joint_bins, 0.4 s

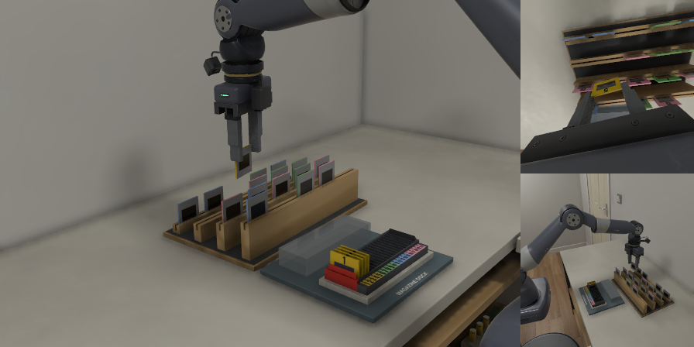R joints -6 59 43 0 77 -15, 680 61 161, 1 0 -100, 35 -94 1, 49. Torso joints 540. Base. Camera -107 641 458, 75 -58 -33, -62 -78 -3

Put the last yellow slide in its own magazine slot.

128 95 181 129 109 72 108 128 128 128 128
